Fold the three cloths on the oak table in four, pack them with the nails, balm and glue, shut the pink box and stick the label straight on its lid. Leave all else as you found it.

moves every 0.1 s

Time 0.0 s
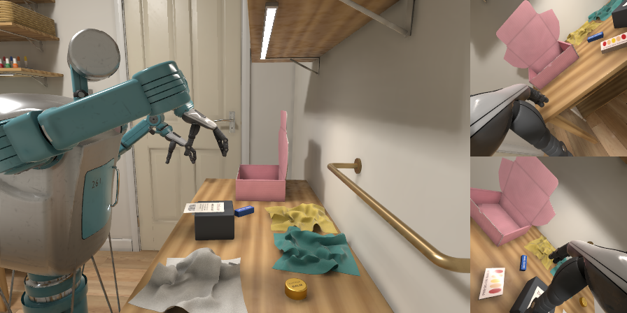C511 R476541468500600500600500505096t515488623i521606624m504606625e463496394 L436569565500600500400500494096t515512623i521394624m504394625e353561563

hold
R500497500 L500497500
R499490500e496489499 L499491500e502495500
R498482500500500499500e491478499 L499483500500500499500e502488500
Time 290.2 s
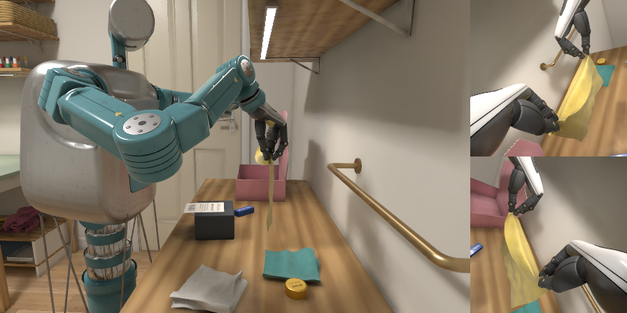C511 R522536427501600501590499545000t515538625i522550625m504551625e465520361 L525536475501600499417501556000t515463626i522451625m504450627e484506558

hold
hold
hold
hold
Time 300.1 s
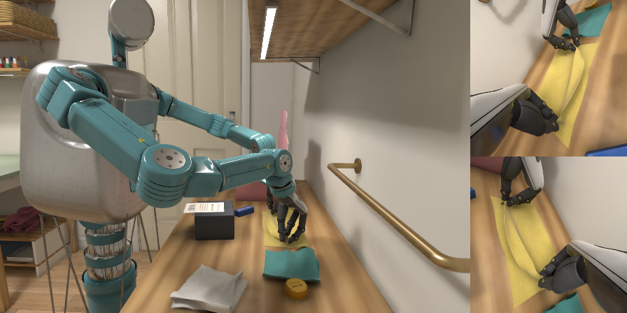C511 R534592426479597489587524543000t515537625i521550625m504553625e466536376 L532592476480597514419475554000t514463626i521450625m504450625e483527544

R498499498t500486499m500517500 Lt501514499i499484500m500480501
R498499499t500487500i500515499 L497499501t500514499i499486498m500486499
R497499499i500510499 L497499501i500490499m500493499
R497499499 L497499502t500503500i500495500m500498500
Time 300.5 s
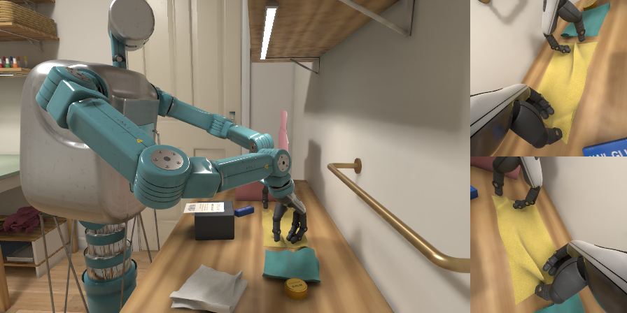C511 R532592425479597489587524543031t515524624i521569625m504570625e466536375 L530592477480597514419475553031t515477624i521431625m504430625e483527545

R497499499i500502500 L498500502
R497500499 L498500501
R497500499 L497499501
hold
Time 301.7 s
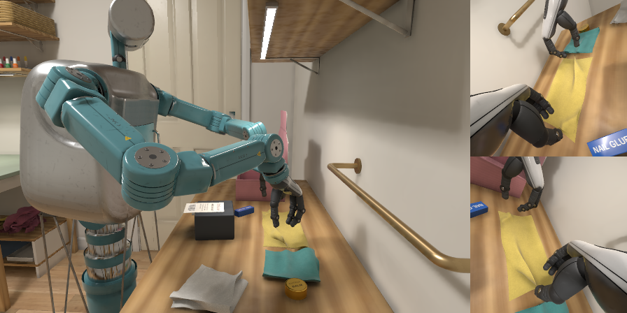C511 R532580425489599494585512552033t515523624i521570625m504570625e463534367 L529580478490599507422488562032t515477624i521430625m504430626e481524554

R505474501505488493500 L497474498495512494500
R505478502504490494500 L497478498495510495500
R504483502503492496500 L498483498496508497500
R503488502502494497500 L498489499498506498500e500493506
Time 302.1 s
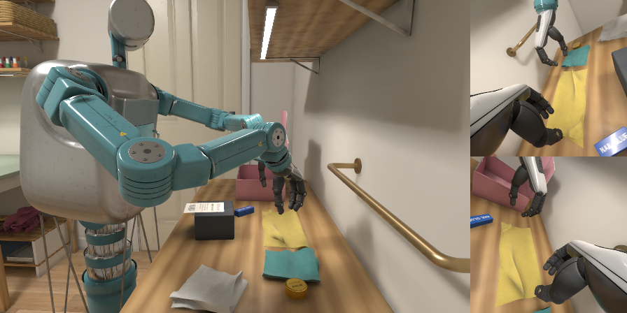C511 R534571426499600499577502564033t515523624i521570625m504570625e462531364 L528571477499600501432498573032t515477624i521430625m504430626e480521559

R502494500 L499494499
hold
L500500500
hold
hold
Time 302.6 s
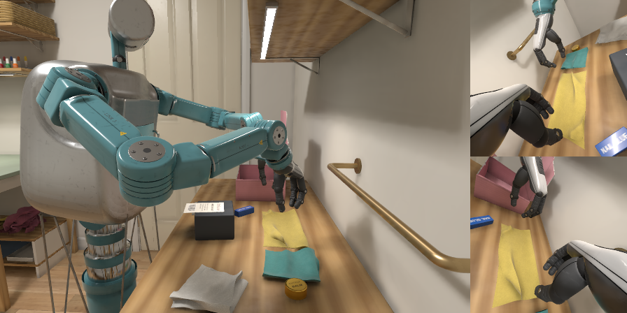C511 R534569426500600500575500566033t515523624i521570625m504570625e462531364 L528569476500600501434499575032t515477624i521430625m504430626e480520560

R499504500501502500500
R498509500501504500500
R497514499500507500500
R497518499500509499500
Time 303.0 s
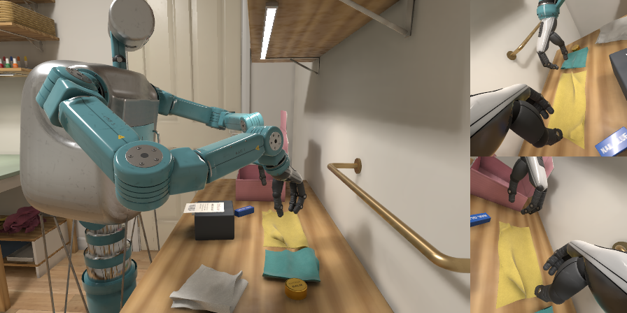C511 R534573426500600500580500560033t515523624i521570625m504570625e461533364 L528569476500600501434499575032t515477624i521430625m504430626e480520560

R497519499500510499500
R497520499501510499500
R497520499501510499500e494508500
R498520499500510500500
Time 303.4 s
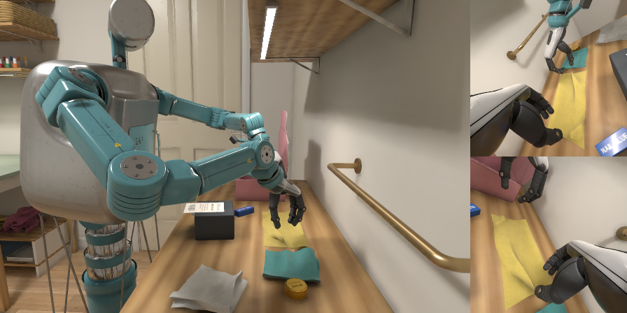C511 R533581425501600501587498550033t515523624i521570625m504570625e458537364 L528569476500600501434499575032t515477624i521430625m504430626e480520560

R498519499500508500500
R499519500500505499500
R499518499
R499516499500501499500
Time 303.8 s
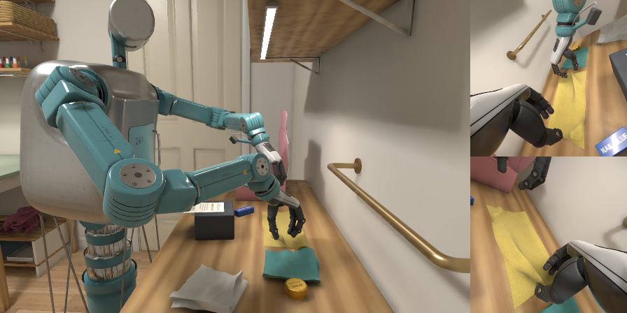C511 R532589425502600501591498542033t515523624i521570625m504570625e456541365 L528569476500600501434499575032t515477624i521430625m504430626e480520560

R500512500
R500508500
hold
hold
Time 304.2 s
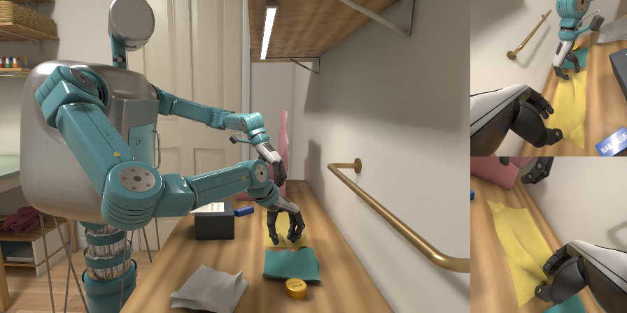C511 R532592425503600501591497542033t515523624i521570625m504570625e455542366 L528569476500600501434499575032t515477624i521430625m504430626e480520560

R500500500
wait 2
Rt500506500i500495500m500495500
hold
Rt500505500i500495500m500495500
Rt500504500i500495500m500495500
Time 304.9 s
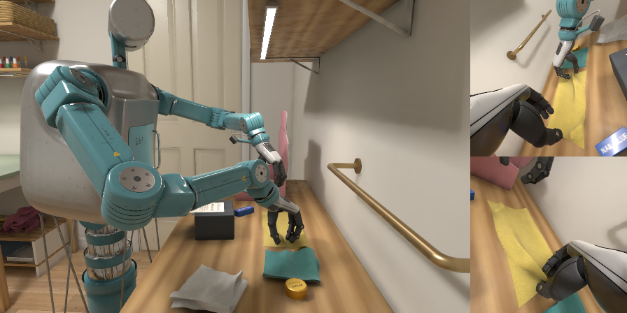C511 R532592425503600501591497542021t515529624i521565625m504565625e455542366 L528569476500600501434499575032t515477624i521430625m504430626e480520560

Rt500504500i500495500m500495500
Rt500504500i500495500m500495500
Rt500504500i500494500m500495500
Rt500504500i500494500m500495500
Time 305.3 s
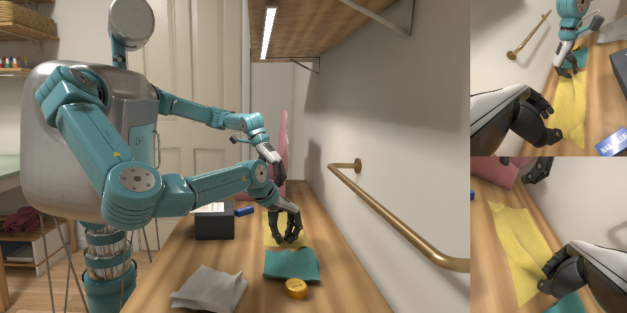C511 R532592425503600501591497542011t515533624i521559626m504559625e455542366 L528569476500600501434499575032t515477624i521430625m504430626e480520560

Rt500505500i500494500m500495500
Rt500505500i500494500m500495500
Rt500505500i500494499m500495500
Rt500505500i500493499m500495500
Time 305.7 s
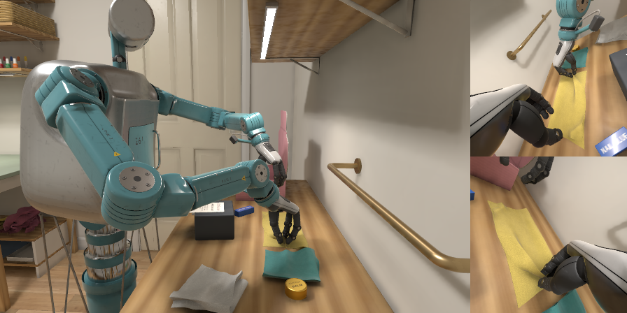C511 R532592425503600501591497542001t515537625i521553626m504553626e455542366 L528569476500600501434499575032t515477624i521430625m504430626e480520560

Rt500506500m500494500
Rt500506499i500498499m500498499
Rt501510497i499494498m500497498
Rt501514495i499491497m500496497
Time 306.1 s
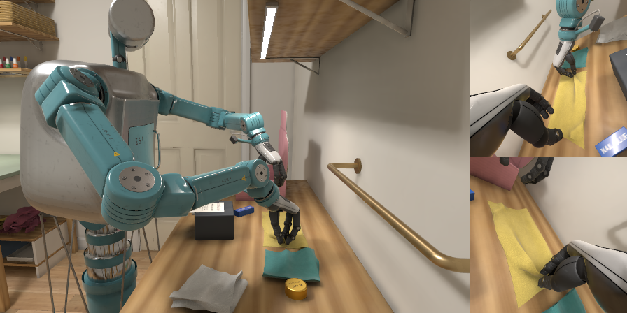C511 R532592425503600501591497542000t515538626i521552626m504551626e455542366 L528569476500600501434499575032t515477624i521430625m504430626e480520560

Rt501514495
hold
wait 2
R500499500499500502500
R500497500498500505500
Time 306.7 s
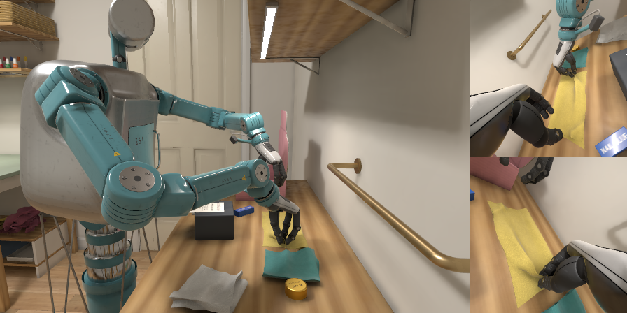C511 R532592425502600501591497542000t515537626i522551626m504550625e455542366 L528569476500600501434499575032t515477624i521430625m504430626e480520560

R500495501497500507500
R501494501496500508500
R501494500496500509500
R500495500496500510500 L500500500499500500500
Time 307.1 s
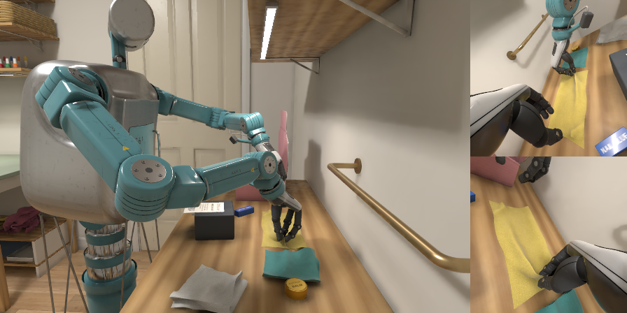C511 R532590425490599496590511542000t515537626i522551626m504550625e460539369 L528569476500600501434499575032t515477624i521430625m504430626e480520560

R500496500496500510500
R500497501495500510500
R501498501495500509500
R501498501496500509500
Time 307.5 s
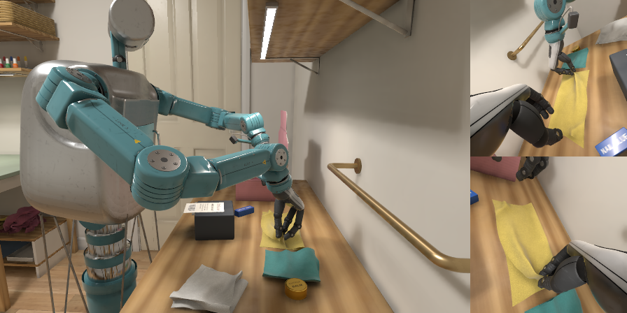C511 R531589425476597489588526540000t515537626i522551626m504550625e466536374 L528569476500600500434500575032t515477624i521430625m504430626e480520560

R501498500496500510500
R500498500495500510500
R501499501495500509500
R500500501496500509500
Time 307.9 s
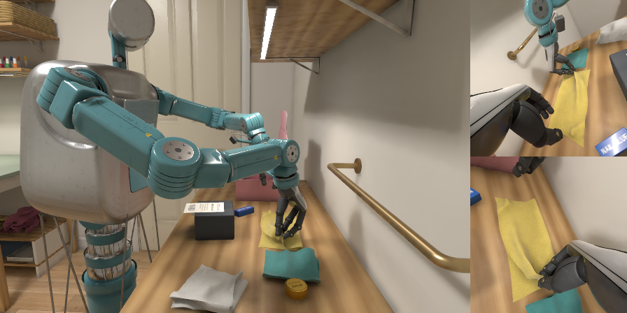C511 R531588425464592484584539538000t515537625i522551626m504550625e471533381 L528569476500600500434500575032t515477624i521430625m504430626e480520560

R501500500496500508500
R501500500496500507500
R501500500497500506500
R500500500498500504500
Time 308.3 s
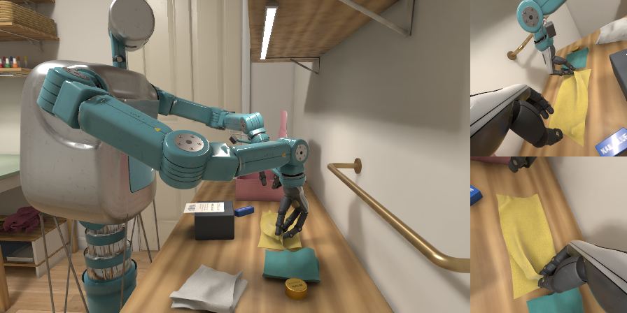C511 R531588425454586479578551536000t515538625i522551626m504550625e474530387 L528569476500600500434500575032t515477624i521430625m504430626e480520560

hold
hold
R500500500
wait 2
R499501500
R499502500
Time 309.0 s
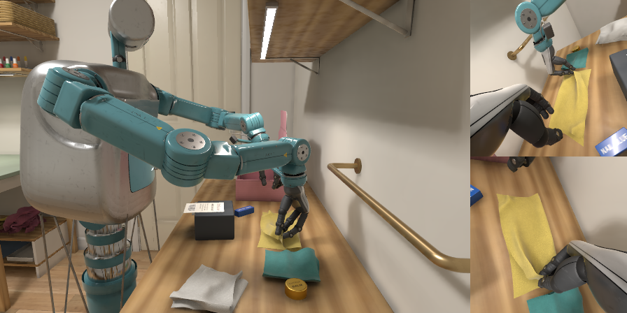C511 R531588425452585478577553535000t515538625i522551626m504550625e475530388 L528569476500600500434500575032t515477624i521430625m504430626e480520560

R499504499
R499505499
R499506500
R500506500
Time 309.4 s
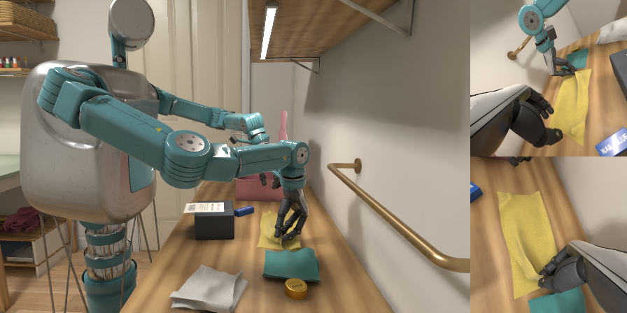C511 R530590424452585478577553535000t515538625i522551626m504550625e474531388 L528569476500600500434500575032t515477624i521430625m504430626e480520560

R501505501
R502505501
R504504501
R504504501
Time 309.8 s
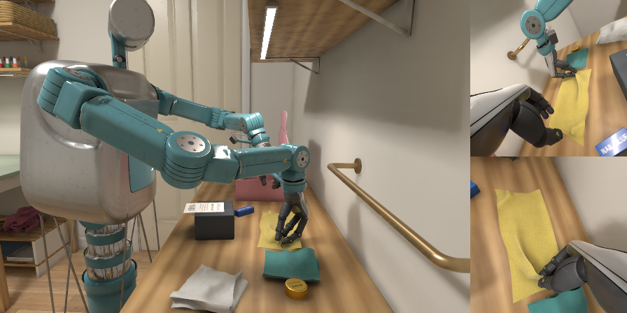C511 R531592425452585478577553535000t515538625i522551626m504550625e474531389 L528569476500600500434500575032t515477624i521430625m504430626e480520560

R504502501501501498500
R504501501502501496500
R503500500503501494500
R502500501503502492500
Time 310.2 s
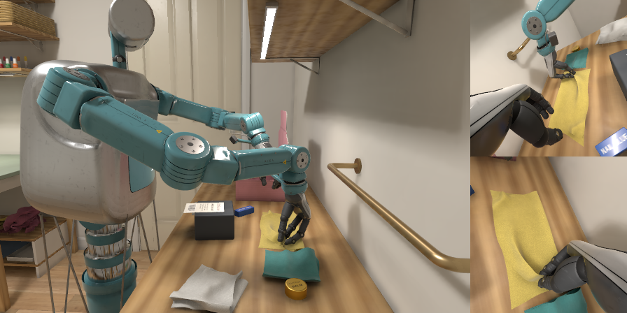C511 R533592425456588480580548536000t515538625i522551626m504550625e474532388 L528569476500600500434500575032t515477624i521430625m504430626e480520560

R502500500503502492500
R502500500504502492500
R501500500504502493500
R500500500503502493500
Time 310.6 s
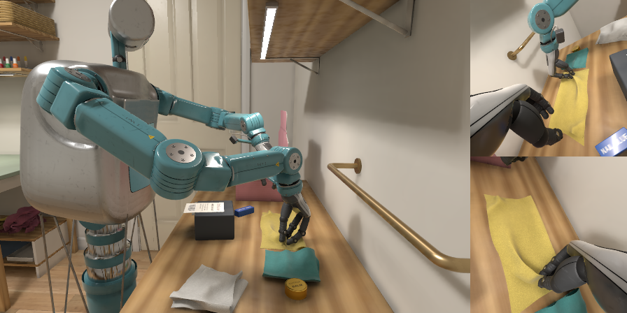C511 R534593426466593486586537535000t515538625i522551626m504550625e470535382 L528569476500600500434500575032t515477624i521430625m504430626e480520560

R500500500502501495500
R500500500501501497500
hold
R500500500
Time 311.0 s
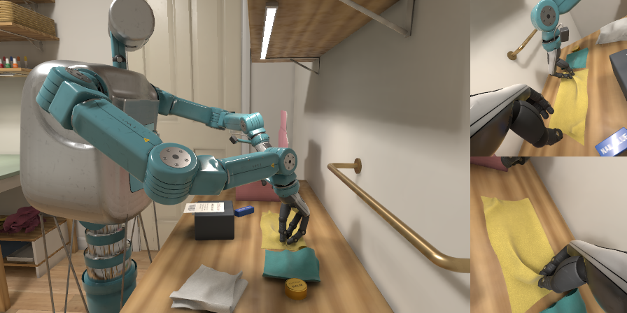C511 R534592426471595489589531534000t515538625i522551626m504550625e468536380 L528569476500600500434500575032t515477624i521430625m504430626e480520560

hold
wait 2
R500500500501500497500
R499500500502501495500
R498501499503501493500e492503487
